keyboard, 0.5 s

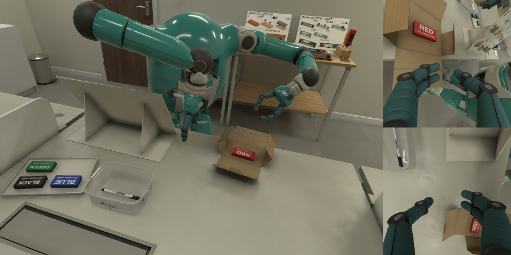R 3 427 618, -12 99 3, 24 0 97, 54, tips 0 -36 146, 12 35 147, -12 35 146. L 304 468 830, -77 61 -19, -63 -68 37, 26, tips 0 22 146, 12 -21 146, -12 -21 146. Base. Camera 1345, 2 56 83, 100 -4 0

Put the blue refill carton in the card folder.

R> a116 r7 s35 q6
